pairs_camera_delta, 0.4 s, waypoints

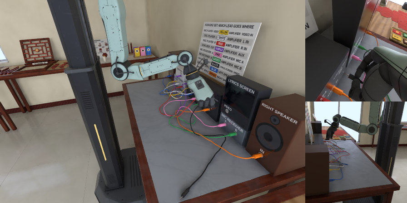R 274 18 787, 27 67 70, 30 63 -72, 0, tips 24 44 128, 25 68 129, 8 54 75, -14 52 67. Base. Camera 1310, -6 -87 -49

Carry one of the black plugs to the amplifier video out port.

position x=+12 y=-2 z=+1 rotation rx=+0.0 ry=+0.1 rz=-0.1 thumb thumb_x=+2 thumb_y=+6 thumb_z=-2 index index_x=+1 index_y=-6 index_z=-4 middle middle_x=+0 middle_y=+0 middle_z=+0 ring ring_x=+1 ring_y=-1 ring_z=+0 | base forward=+0 left=+0 turn_left=+0.0
